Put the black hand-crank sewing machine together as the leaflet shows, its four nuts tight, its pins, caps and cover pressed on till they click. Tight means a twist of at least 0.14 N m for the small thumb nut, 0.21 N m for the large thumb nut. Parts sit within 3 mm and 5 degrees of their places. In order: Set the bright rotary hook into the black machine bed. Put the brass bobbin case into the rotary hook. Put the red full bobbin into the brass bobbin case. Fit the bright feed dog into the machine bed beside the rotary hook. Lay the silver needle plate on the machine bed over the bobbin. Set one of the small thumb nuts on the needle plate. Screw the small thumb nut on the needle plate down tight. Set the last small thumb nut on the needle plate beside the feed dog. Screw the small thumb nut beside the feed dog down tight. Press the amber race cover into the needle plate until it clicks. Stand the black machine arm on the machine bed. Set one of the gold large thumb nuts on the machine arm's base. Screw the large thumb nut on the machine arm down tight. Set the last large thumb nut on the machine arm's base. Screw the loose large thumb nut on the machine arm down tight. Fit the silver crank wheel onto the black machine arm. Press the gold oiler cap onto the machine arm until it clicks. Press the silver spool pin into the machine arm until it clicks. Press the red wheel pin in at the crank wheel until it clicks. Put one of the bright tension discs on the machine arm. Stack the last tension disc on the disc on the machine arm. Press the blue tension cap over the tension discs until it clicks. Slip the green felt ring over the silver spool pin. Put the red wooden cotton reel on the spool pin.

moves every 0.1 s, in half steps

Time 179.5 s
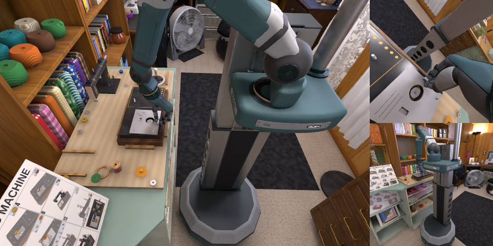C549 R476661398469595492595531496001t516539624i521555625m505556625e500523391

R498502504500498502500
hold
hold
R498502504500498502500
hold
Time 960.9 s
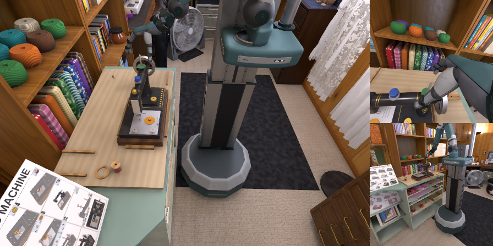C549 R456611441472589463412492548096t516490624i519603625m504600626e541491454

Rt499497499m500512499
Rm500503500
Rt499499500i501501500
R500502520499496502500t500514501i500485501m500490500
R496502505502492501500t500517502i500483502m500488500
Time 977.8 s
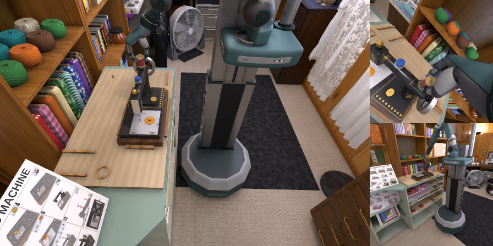C549 R456616442506600501400506494022t516525624i522562626m505563625e537493453

R499508522
hold
hold
Rt500512497i499491497m500496499
R500502524t500504499i500497499m500499499
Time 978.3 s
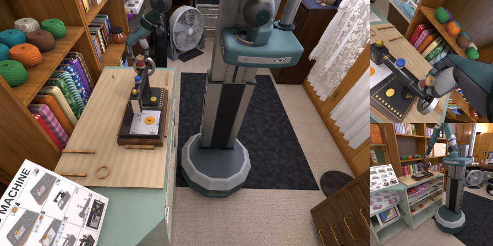C549 R456616442506600501400506494022t516525624i522562626m505563625e537493453

Rt500499500i500501500m500501500
R501502522t500497500i500503500m500503500
Rt500495500i500505500m500505500
Rt500484500i500521499m500515500
Rt500484500i500522500m500519500
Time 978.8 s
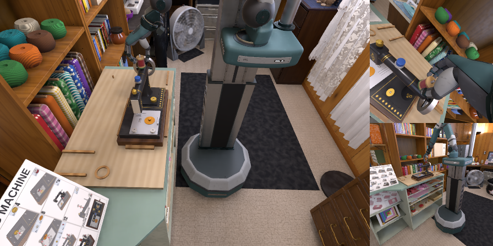C549 R456616442506600501400506495036t516519624i522569626m504570625e537493453

Rt500490500i499516500m500515500
hold
Rt499501500
hold
Ri500499500
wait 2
R501498522
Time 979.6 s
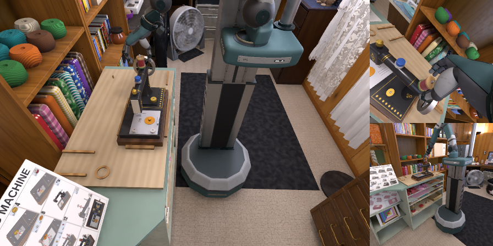C549 R456616442506600501400506495060t515509624i521584626m504585625e537493453

R501486522
R500472524
R504454529497500501500
R513440535497502501500
R525436547498506499500
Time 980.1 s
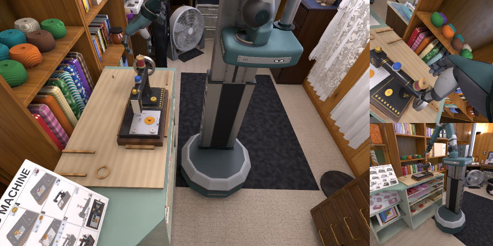C549 R457607443505600501400505496060t515509624i521584626m504585625e545490454

R535438558498508499500
R540444565498510499500
R545450569498510499500
R547456575498512499500
R548458577498514499500
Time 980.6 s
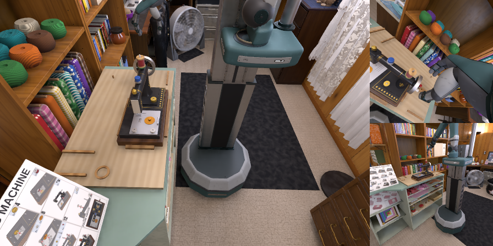C549 R469591454505600500400505507060t515509624i521584626m504585625e565487455

R547462575498514499500
R542468570498512499500
R533476562498510499500
R522484552498506499500
R512494541
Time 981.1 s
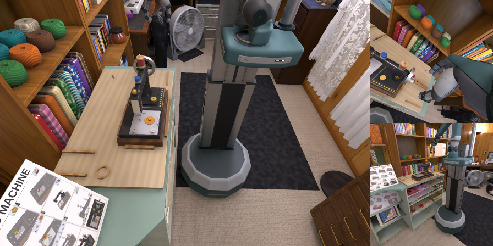C549 R477584462505600499401505516060t515509624i521584626m504585625e579487454

hold
hold
hold
hold
hold
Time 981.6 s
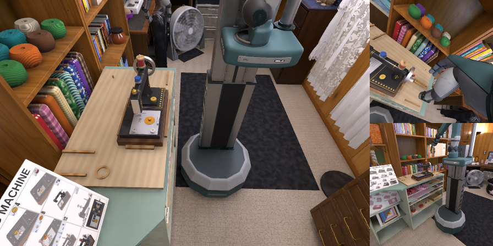C549 R477584463505600500402505517060t515509624i521584626m504585625e579487454

hold
hold
hold
hold
hold
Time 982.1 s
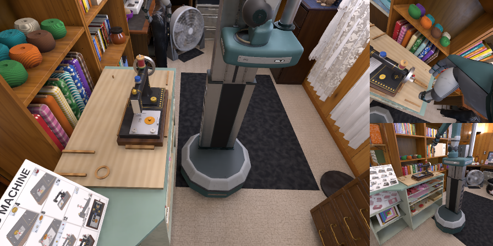C549 R477584463505600500402505516060t515509624i521584626m504585625e579487454

done
